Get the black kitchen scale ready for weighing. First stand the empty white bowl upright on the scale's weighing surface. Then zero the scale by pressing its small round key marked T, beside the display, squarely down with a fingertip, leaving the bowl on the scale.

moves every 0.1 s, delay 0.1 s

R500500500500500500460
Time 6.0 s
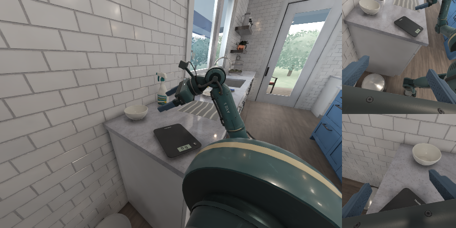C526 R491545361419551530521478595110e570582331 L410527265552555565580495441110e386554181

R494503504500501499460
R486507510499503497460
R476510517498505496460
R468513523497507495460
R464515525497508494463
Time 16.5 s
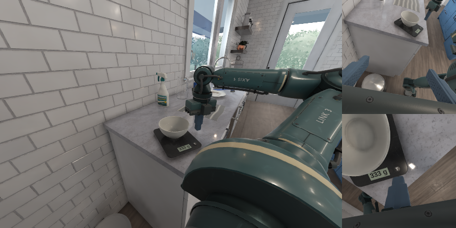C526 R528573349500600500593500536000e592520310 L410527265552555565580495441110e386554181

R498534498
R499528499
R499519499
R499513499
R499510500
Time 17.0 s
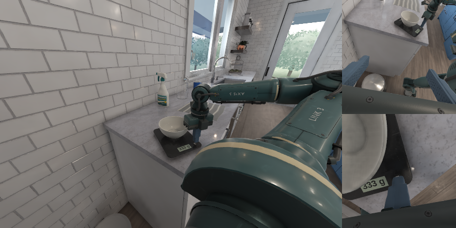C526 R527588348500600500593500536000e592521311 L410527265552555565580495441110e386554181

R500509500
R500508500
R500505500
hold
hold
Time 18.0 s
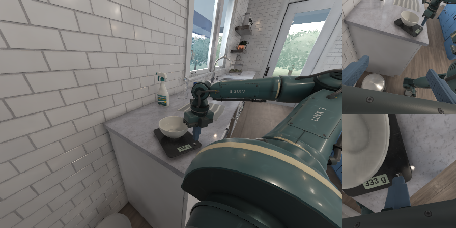C526 R527582348500600500593500536000e592520310 L410527265552555565580495441110e386554181

R504459504510500500540
R505470506514501500540
R505479507517501501540
R505484507518500501540
R506484507518500500540
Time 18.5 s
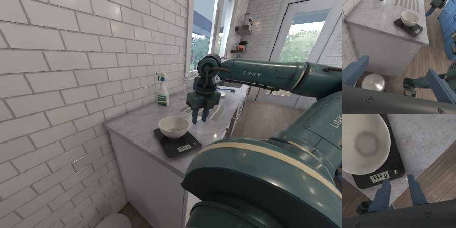C526 R529562350499598521593493535037e595518303 L410527265552555565580495441110e386554181

R505483507518500500540
R505484507517500501540e509511487
R504487506514500501540e508515494
R503491504510500500537e505512498
R501495502505500500500e503506499
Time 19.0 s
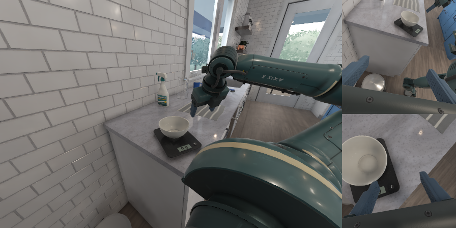C526 R531554354498586551594484532082e599522295 L410527265552555565580495441110e385554181

Re501502500
hold
hold
hold
hold
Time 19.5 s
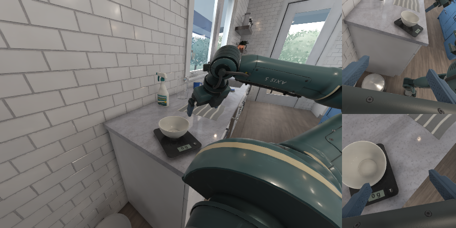C526 R532553354498584554594483531110e600523295 L410527265552555565580495441110e386554181

hold
hold
hold
hold
hold
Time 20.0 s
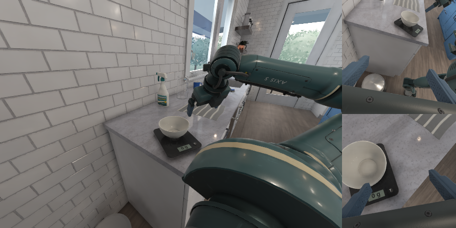C526 R531553354498584554594483531110e600523295 L410527265552555565580495441110e386554181

done
